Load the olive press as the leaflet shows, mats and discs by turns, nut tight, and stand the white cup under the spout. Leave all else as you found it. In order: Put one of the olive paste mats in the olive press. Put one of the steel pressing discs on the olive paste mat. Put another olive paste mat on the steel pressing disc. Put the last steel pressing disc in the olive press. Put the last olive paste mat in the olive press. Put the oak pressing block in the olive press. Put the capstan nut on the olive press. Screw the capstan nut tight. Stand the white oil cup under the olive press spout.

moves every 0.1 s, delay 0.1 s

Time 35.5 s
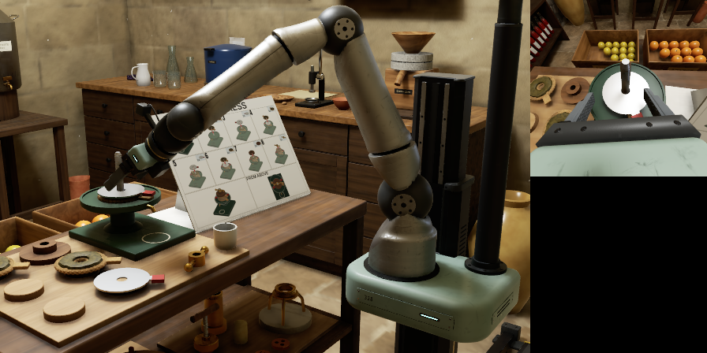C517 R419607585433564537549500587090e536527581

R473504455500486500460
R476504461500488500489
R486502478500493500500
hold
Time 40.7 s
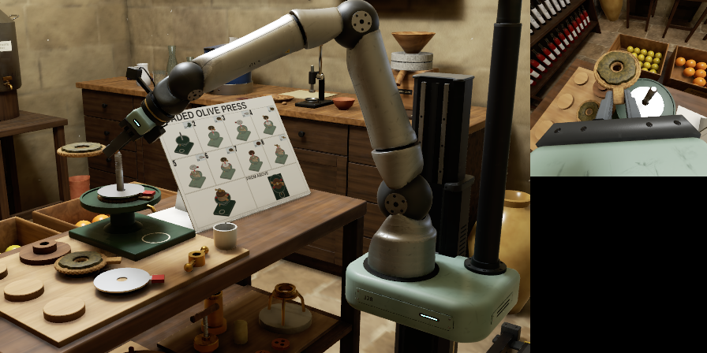C517 R418587577426564517523500597021e545524585

R530496530500507500500
R522500522500505500500
R514500513500503500500
R506501507
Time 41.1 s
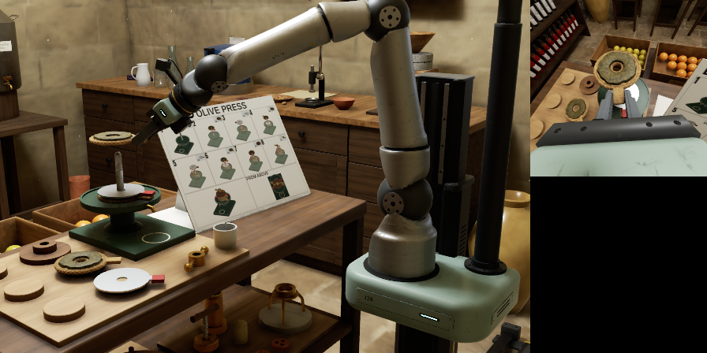C517 R430585588427564524531501595021e559520578

hold
hold
hold
R500506500
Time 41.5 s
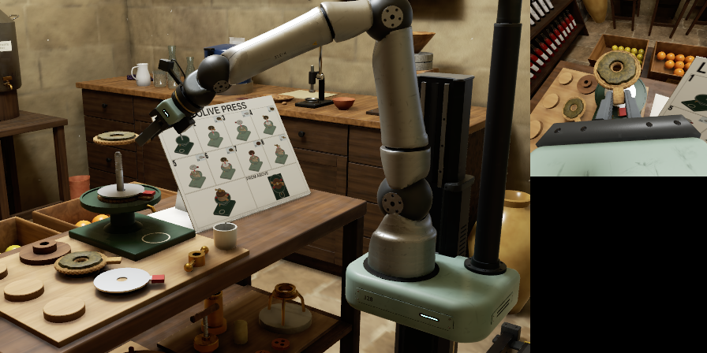C517 R431585589427564524532500595021e560520577

R500513500
R500516500
R500515499
R500515500
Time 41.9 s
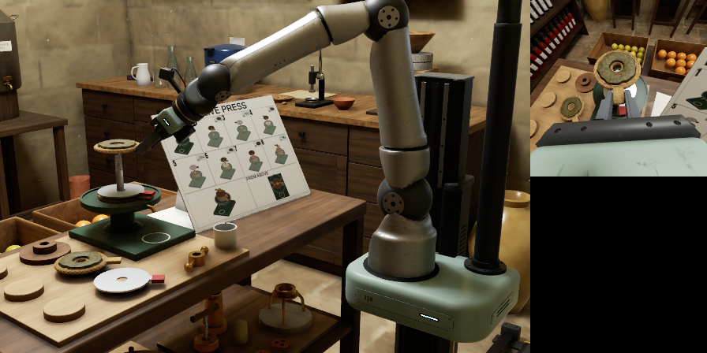C517 R431590589427564524532500595021e558520578

R500517500
R500524500
R500532500
R500535500
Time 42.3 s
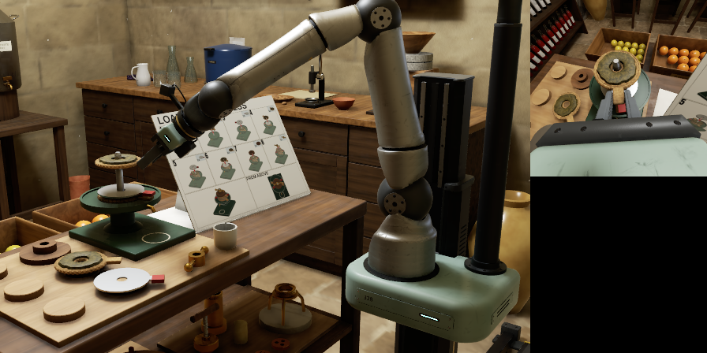C517 R431600589427564524532500595021e555521580

R500533500e481505510
R500524500e485505510
R500515500
hold
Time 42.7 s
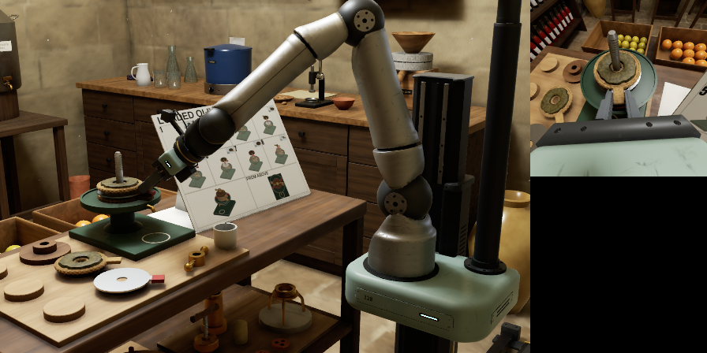C517 R431612589427564524532500595021e548523584

hold
R500504500
hold
hold
R500500499499501499500
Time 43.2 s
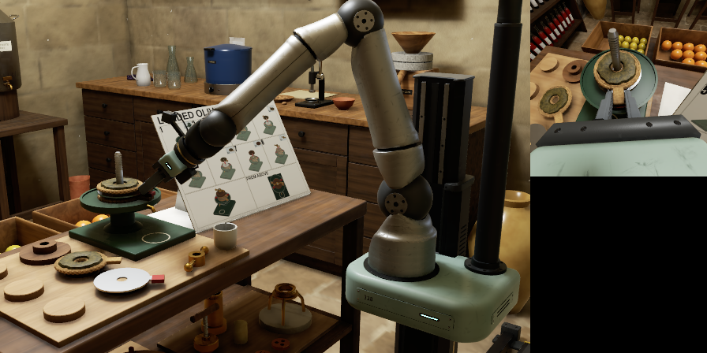C517 R431612589427564525532500595021e547523585

R500496499499502499500
R499495497500506499500
R498497495500511500500
R496500493500515500500
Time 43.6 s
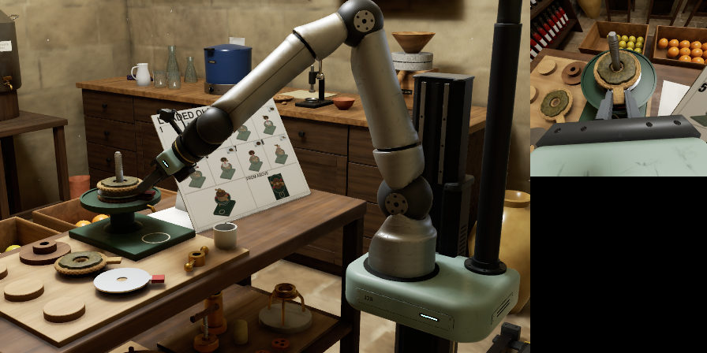C517 R431611588430565529539500592021e547523584

R496499492500517500500
R495499491500518500500
R494499491501518501500
R493500493501518500500
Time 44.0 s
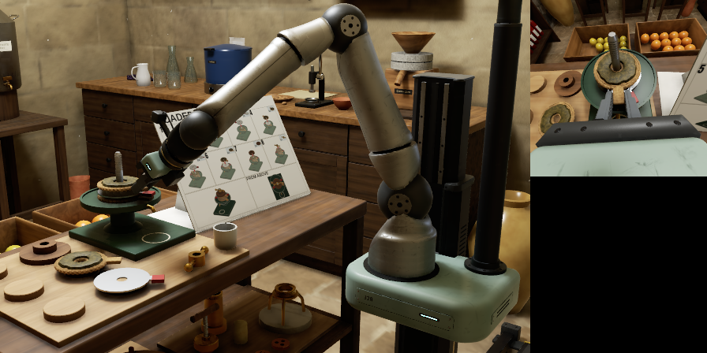C517 R429611585440565546561500579021e539526583

R494500494500517500500
R495500495500514500500
R496501496500510501500
R498505498500505500500
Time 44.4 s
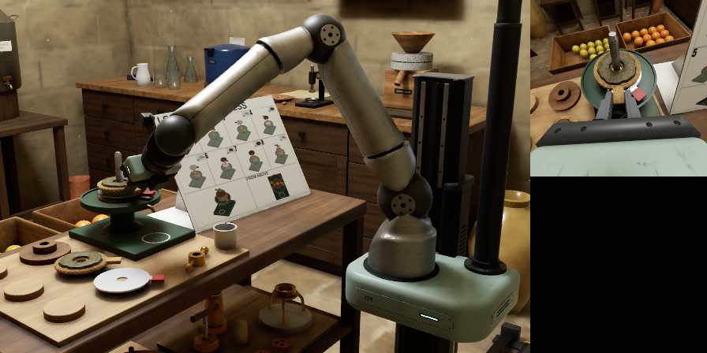C517 R426611582452565559578500563021e528531582

R499508500
R500506500
hold
hold
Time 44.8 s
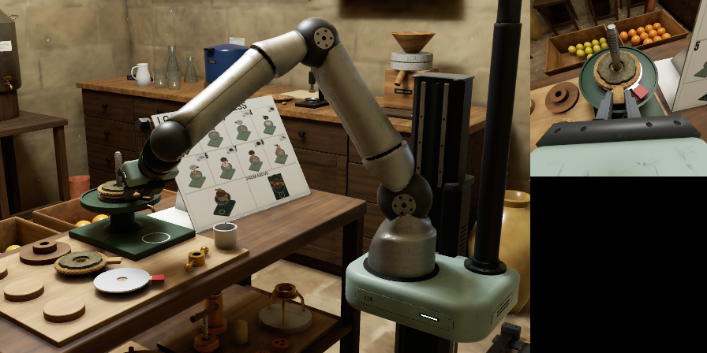C517 R426614582454565561580500560021e524532581

hold
R500500500500500500521
hold
hold
hold
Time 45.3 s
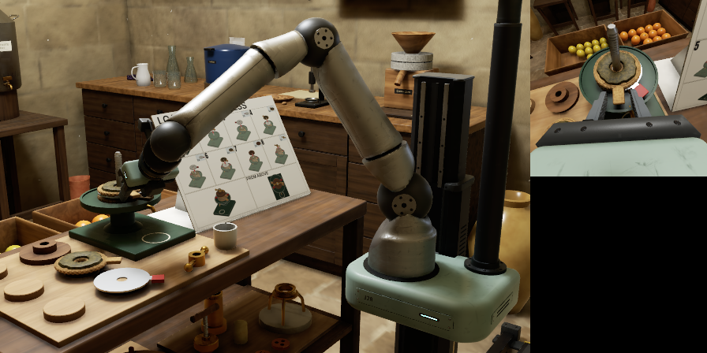C517 R426614582454565561580500560042e524532581

hold
R503496497
R506492491500500500540
R511486481500500500540
R514484472500500500540e508495493
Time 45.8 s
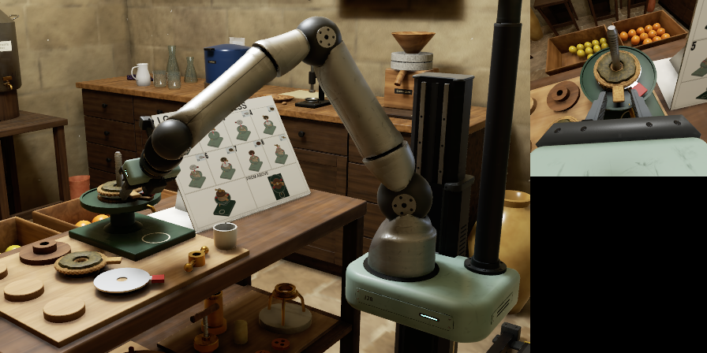C517 R427612580454565561580500560058e526531580

R511492461499501499528
R505504453498501498500
R503511448498501498500
R503511449498501499500
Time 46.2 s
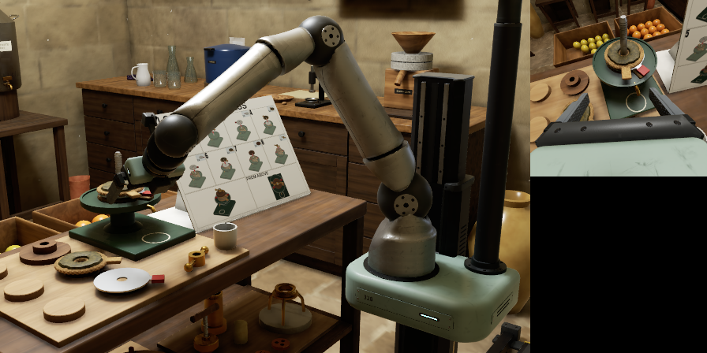C517 R431609564455566560580500560110e525532576

R502514450497501498500
R502516450497501498500
R502517450498501498500e477521477
R502519452498501498500e478523477
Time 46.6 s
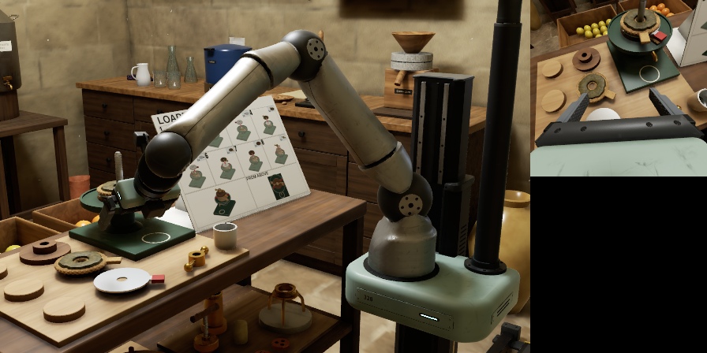C517 R432615541458570558581500558110e515539566

R500523461498501498500
R500525471498500499500
R499522484498500499500
R499515496
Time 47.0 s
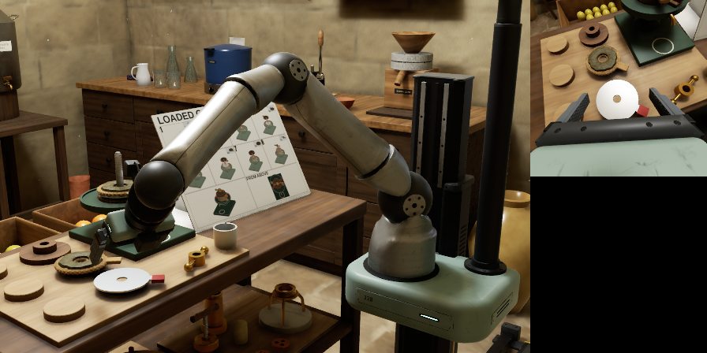C517 R432625524461573557582500557110e506548557

R499508501
hold
hold
R498504502
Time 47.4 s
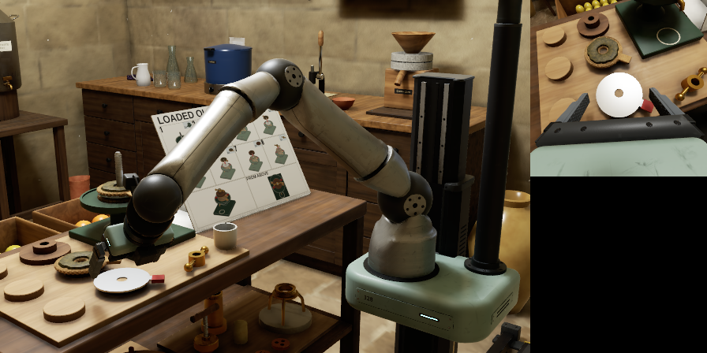C517 R432629522461573556582500557110e505550556

R497509504
R495514507
R494516508
R495515507
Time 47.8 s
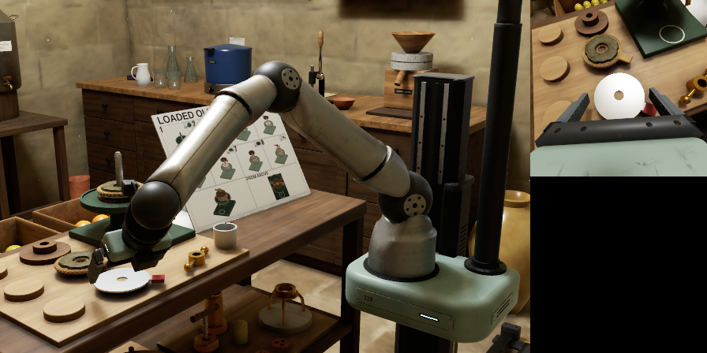C517 R430633525461573556582500557110e503551556

R497511505
R498505502
R499502501
R500500500
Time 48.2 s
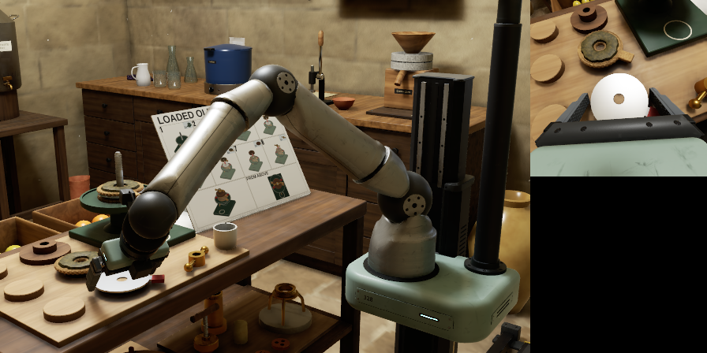C517 R429637527461573556582500557110e502553557

hold
R500500500500500500460
R500500500500500500460
R500500500500500500490
R500500500499500500490
R500500500499500500490
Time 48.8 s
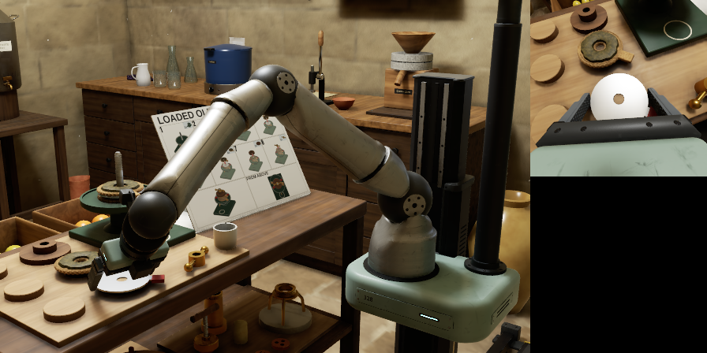C517 R429637527461573556582500557104e502553557

hold
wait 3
R500494500
R500486500
R499473504
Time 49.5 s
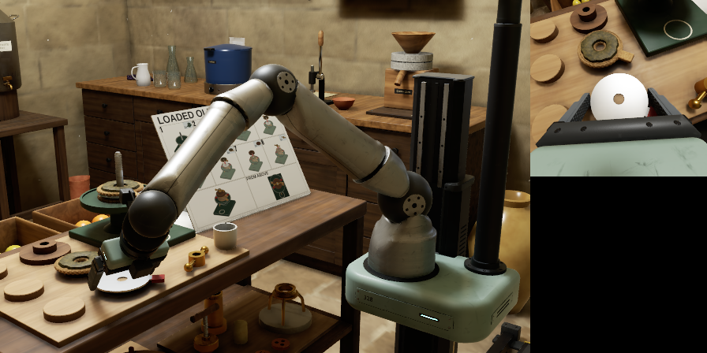C517 R429637527461574555582500557104e502553557

R498463509e511485511
R496459520500499501500e514482519
R493462531501497501500e517479523
R492465538501497500500
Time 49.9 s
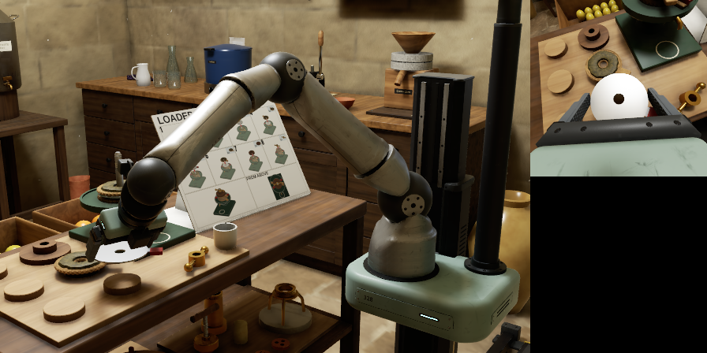C517 R428622531460574555582501558104e507546562

R492466539500497499500
R492467540500498500500
R491467540500498500500
R491468540500497500500
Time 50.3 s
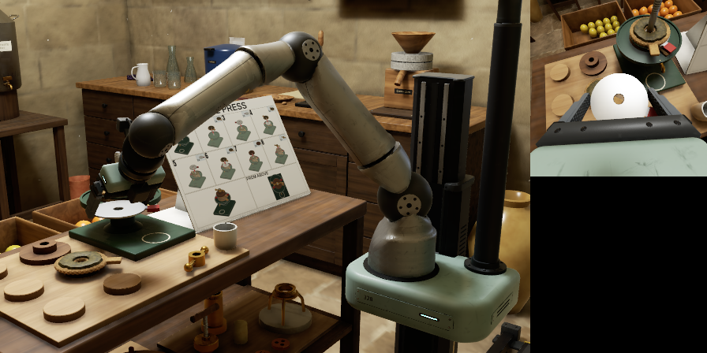C517 R424607549458573553579500562104e516538572

R491468540500497500500
R492468540500497500500
R491469542501497500500
R491475544501498501500
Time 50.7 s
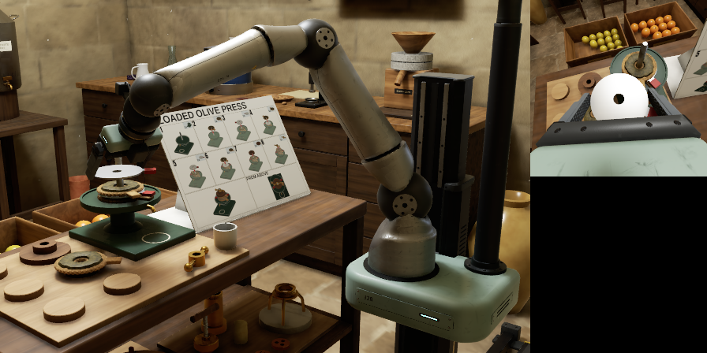C517 R421593566456574551576500565104e524532580

R490482546500498501500e510497519
R490490545500497500500e507499519
R491497542
R494500529500498500500
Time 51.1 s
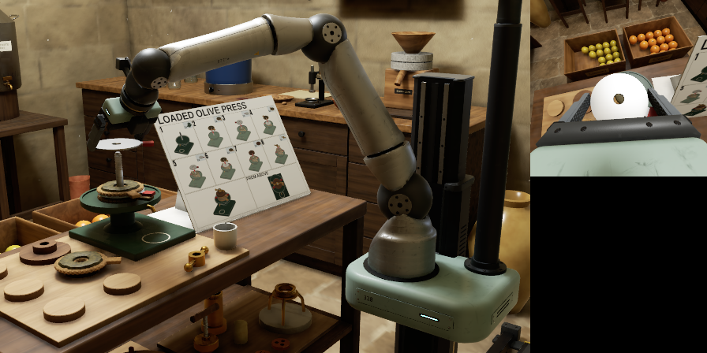C517 R417585587454573550573500568104e529531587

R497500518
R499500508
R499500502
hold
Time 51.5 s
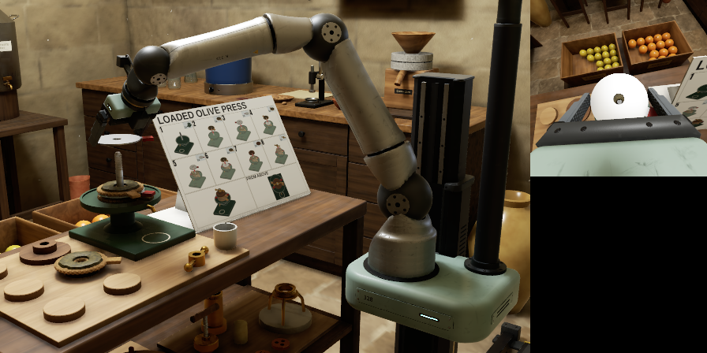C517 R415585596453573549572500570104e530530590

hold
R501505499
R501511499
R501514500
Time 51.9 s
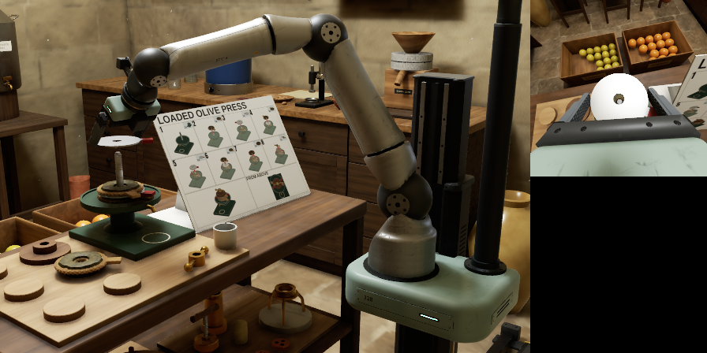C517 R415587596453573549572500569104e530531590

R501514500
R501514499
R500514499
R500520500
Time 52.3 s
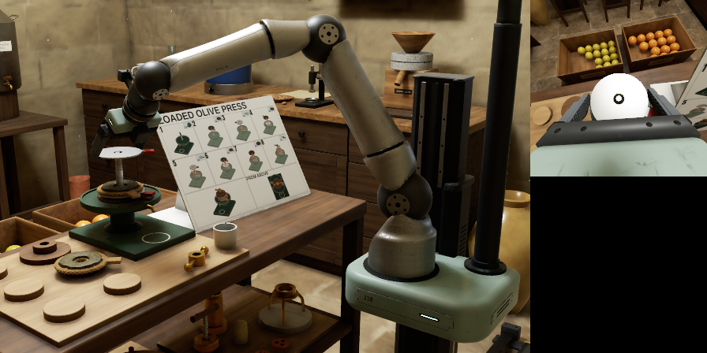C517 R416593595453573549572500569104e529531590

R500527500
R500531500
R500529500
R501521500
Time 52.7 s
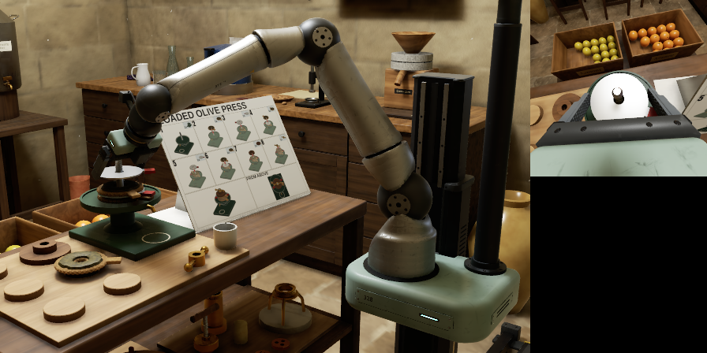C517 R415605596453573549572500569104e526533591

R501512499
R500505499
hold
hold
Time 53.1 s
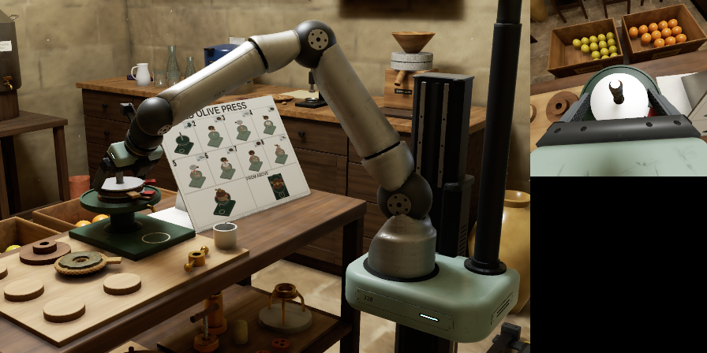C517 R415610595453573549572500569104e524534591

hold
R500500501500500500510
hold
R501500500
hold
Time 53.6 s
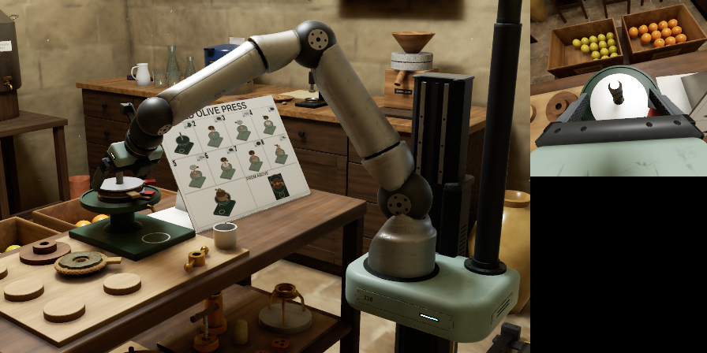C517 R415610596453573549572500569110e524534591

hold
hold
R503495497e503499502
R507489492500499500460
R512483482500497500460
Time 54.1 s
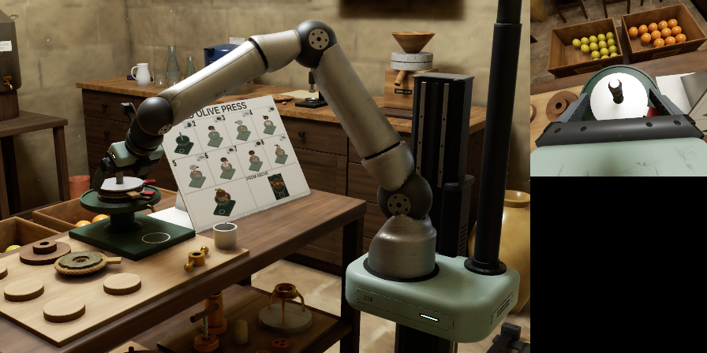C517 R416610595453573549572500569110e525534591

R516481471500493500460
R515489458500485501469
R512501449501477501500
R509513446501474501500
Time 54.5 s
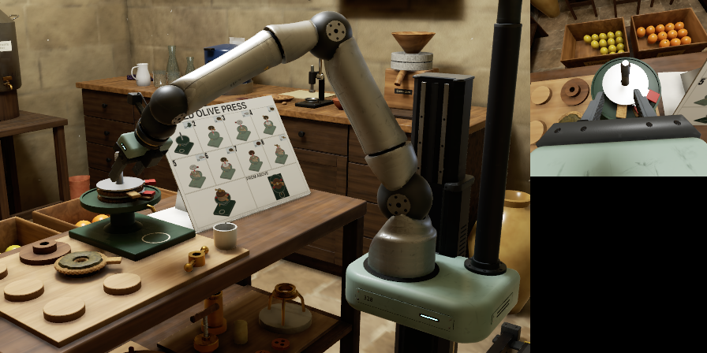C517 R422603582446573542562501578044e533529587

R509522447500473502500
R508528452500473502500e500499500
R508533455500473501500e493503503
R505538464500474501500e486506504
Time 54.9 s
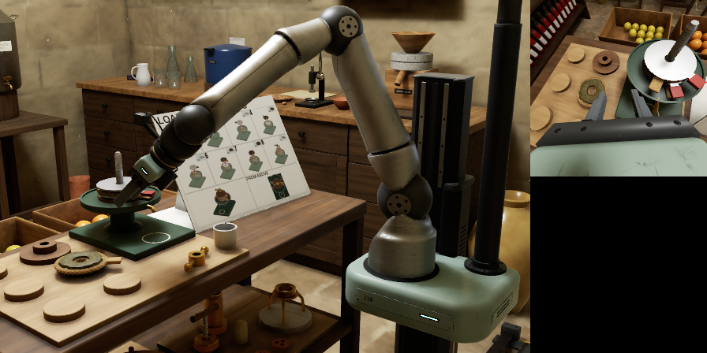C517 R425612559432571519526500596044e536527585

R502538473500477501500e482509506
R500530485500483501500e483510508
R499519494500489500500
R499509499499495500500
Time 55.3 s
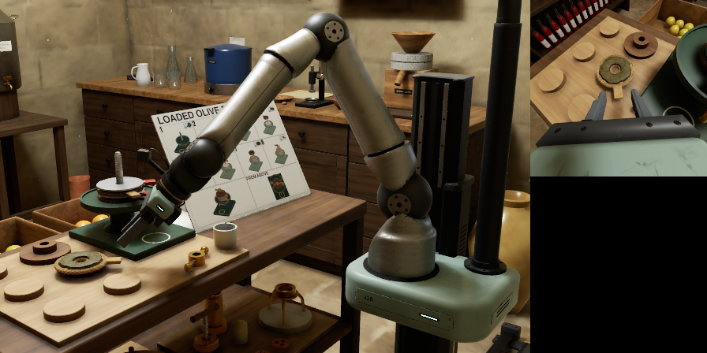C517 R426627547429570495493500600044e529530587

hold
hold
hold
R497503500
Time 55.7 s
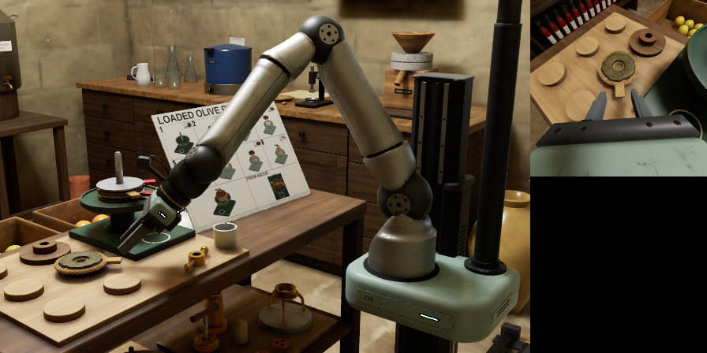C517 R426629547429570492489500599044e528531589

R494508500
R491514500
R489516499
R491514499
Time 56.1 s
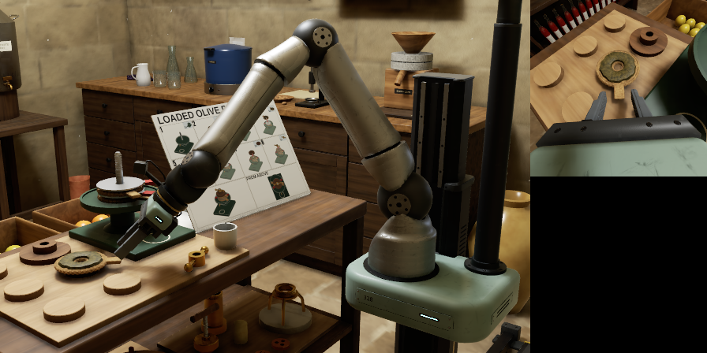C517 R424632547429570492489500599044e524534590

R494510500
R496505500
hold
hold
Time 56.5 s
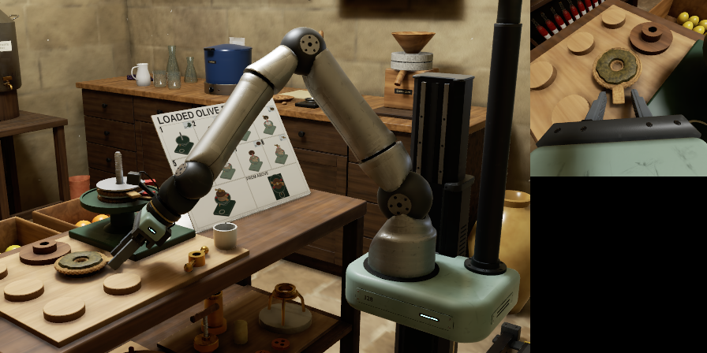C517 R421637546429570492489500599044e519538592

R501499500501500500460
R501500500501500500460
R500500500500500500466
hold
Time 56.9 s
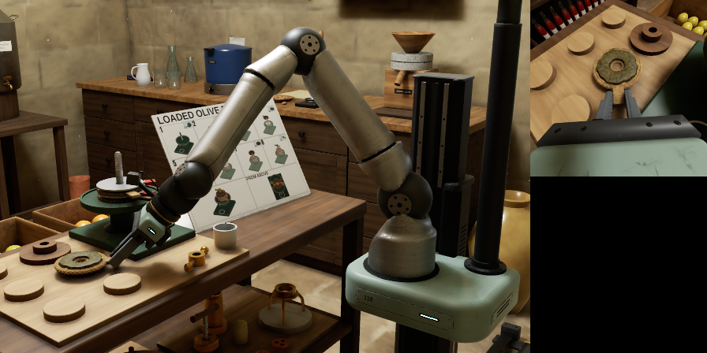C517 R421637546429570492489499599021e519538591

R500499500
R500494500
R500486501
R501472503500501500500
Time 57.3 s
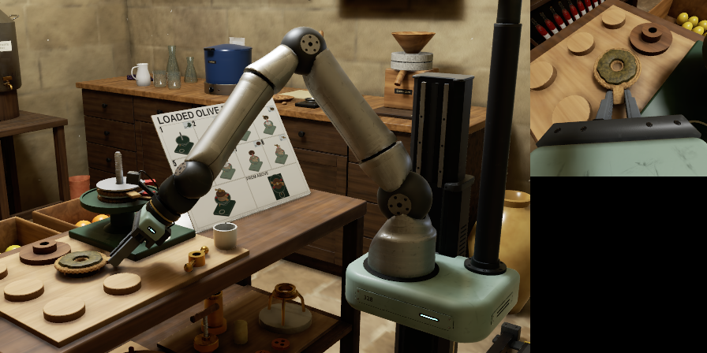C517 R421636546429570492489500599021e519537591

R502460507500502500500e529481491
R504454515500505500500e533481495
R505453523500509500500e534483498
R507453526500510500500e534485500
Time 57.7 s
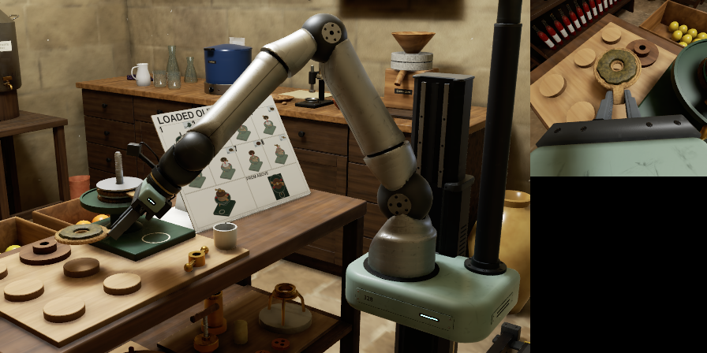C517 R422620550429570495493500600021e531529587

R507454528500510500500
R506455530500511500500
R507456531500511500500
R507459535500511500500
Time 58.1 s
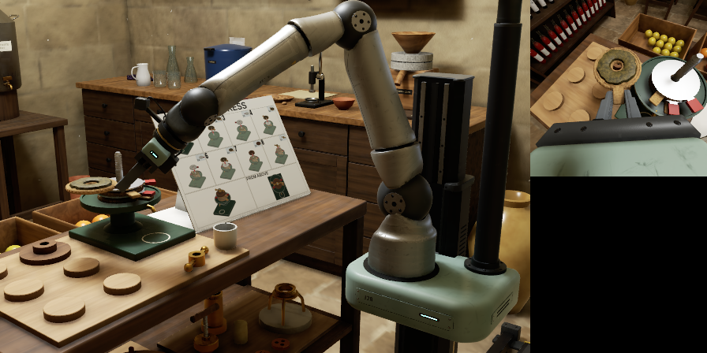C517 R425600562429570506509500600021e545524586

R508466540500512500500
R508479543500511500500
R508491542500510501500
R506498532500507501500
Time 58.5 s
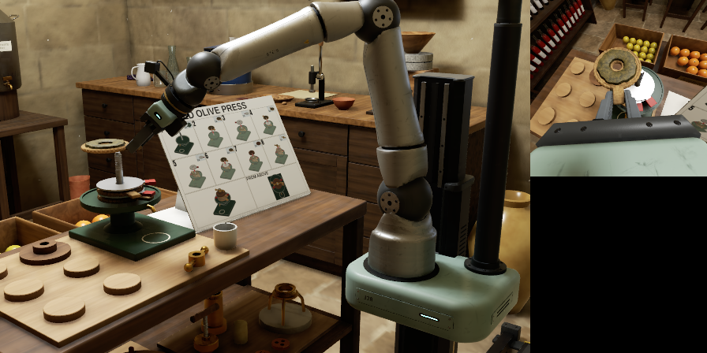C517 R429585579431570518525500597021e556521582

R504500520501504500500
R502500509
R501500503500501500500
hold
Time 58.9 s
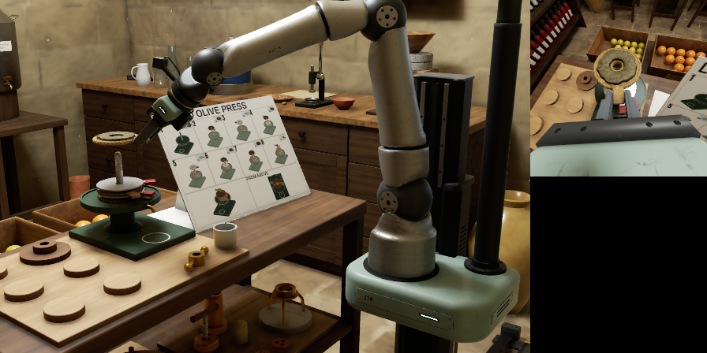C517 R431585589432570523532500595021e558520581

hold
R500506500
R500511499
R499514499
